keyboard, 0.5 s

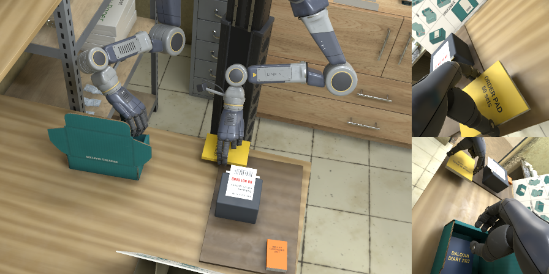R -145 1198 1117, 0 100 -9, 91 -4 -42, 25, tips 15 27 124, 21 67 125, 4 67 125, -12 67 121, -28 69 109. L 137 1276 1111, 7 100 -1, 17 0 99, 95, tips 15 11 123, 23 -99 126, 7 -99 125, -10 -43 56, -22 -41 51. Base. Camera 2174, 5 74 67, 100 -6 0

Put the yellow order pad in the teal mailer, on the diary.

R> d30 f47 s22 i1 q12 j1 L> d62 r1 s7 e1 x15
